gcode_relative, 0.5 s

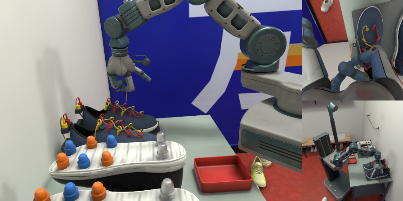R 630 223 151, 19 -9 -98, 8 99 -8, 83, tips 0 -126 136, 7 0 132, 0 -24 98, -7 0 132. Base. Camera -122 708 433, 72 -60 -34, -66 -75 -7

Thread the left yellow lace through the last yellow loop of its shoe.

G91 G1 X-23.9 Y34.0 Z-22.6 A0.0 B-0.3 C3.0 S83.4
